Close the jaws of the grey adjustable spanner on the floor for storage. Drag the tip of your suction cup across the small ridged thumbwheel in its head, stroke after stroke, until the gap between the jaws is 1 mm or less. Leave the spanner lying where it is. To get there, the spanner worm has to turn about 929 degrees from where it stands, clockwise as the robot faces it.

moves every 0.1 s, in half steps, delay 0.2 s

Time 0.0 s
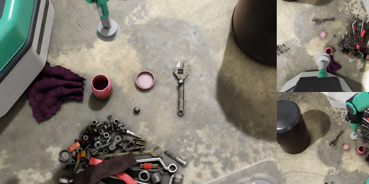C571 R480661336501600500491500400040e433530350

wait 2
R506504496499504497500
R516512494498510495500
R524524491497516492500
R532532488497522488500
R542540486497528483500
R550546483496532480500
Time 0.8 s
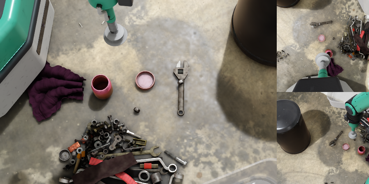C571 R485665335506600498480499402040e436533349

R556552484498538477500
R558556485500542471500
R560560486504544469500
R562560489507546466500
R561562493510548465500
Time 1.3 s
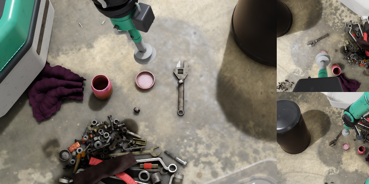C571 R500679331525596492448506415040e443546347

R557562496515548463500
R552560502520546461500
R549554509525546461500
R539552511527544462500
R533544513528540463500
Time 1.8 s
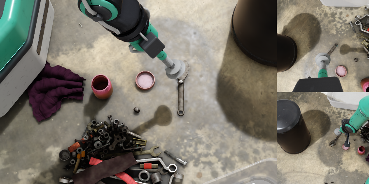C571 R514696330550586490425537446040e450564346

R524540515529534465500
R518532517530532468500
R509528518531528472500
R506522516527522475500
R502518514525518479500e529538489
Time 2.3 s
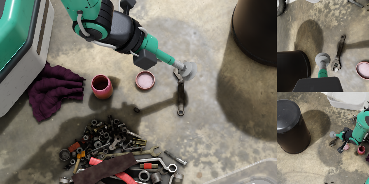C571 R520706334570571491429568484040e452581346

R500512513521514483500
R499508511518512486500
R498504508511508490500
R501502503
hold
